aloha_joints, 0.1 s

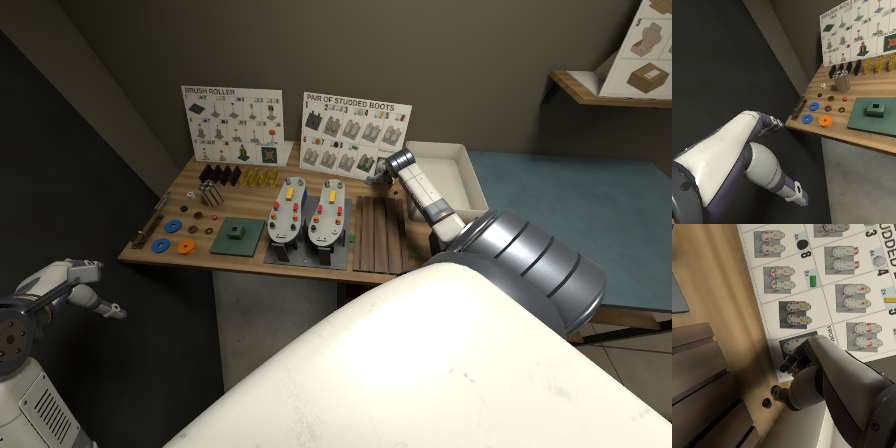R joints 2 38 16 85 16 -61 0, 483 -623 43, -11 -33 -94, 95 -32 0, 12, tips 15 28 125, 15 66 125, 6 44 74, -10 40 66, -21 39 60. L joints 19 18 -10 135 12 -102 28, 497 197 253, 18 -9 -98, -98 -8 -18, 96, tips 15 12 123, 21 -106 124, 4 -106 125, -13 -107 122, -28 -104 102. Torso joints 818. Base. Head -40 54. Camera 106 -46 671, 45 -37 -81, -64 -77 0
[0.328, 0.315, -0.175, 2.352, 0.212, -1.782, 0.480, 1.00, 0.015, 0.012, 0.123, 0.021, -0.106, 0.124, 0.004, -0.106, 0.125, -0.013, -0.107, 0.122, -0.028, -0.104, 0.102, 0.029, 0.667, 0.278, 1.478, 0.274, -1.058, 0.005, 0.13, 0.015, 0.028, 0.125, 0.015, 0.066, 0.125, 0.006, 0.044, 0.074, -0.010, 0.040, 0.066, -0.021, 0.039, 0.060, 0.818, 0.000, 0.000, 0.000, -0.689, 0.948]

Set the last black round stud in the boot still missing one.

[0.327, 0.315, -0.176, 2.355, 0.212, -1.784, 0.481, 1.00, 0.015, 0.012, 0.123, 0.021, -0.106, 0.124, 0.004, -0.106, 0.125, -0.013, -0.107, 0.122, -0.028, -0.104, 0.102, -0.021, 0.676, 0.310, 1.500, 0.298, -1.046, -0.006, 0.13, 0.015, 0.027, 0.125, 0.015, 0.066, 0.126, 0.006, 0.043, 0.074, -0.010, 0.040, 0.066, -0.021, 0.039, 0.060, 0.818, 0.000, 0.000, 0.000, -0.689, 0.948]
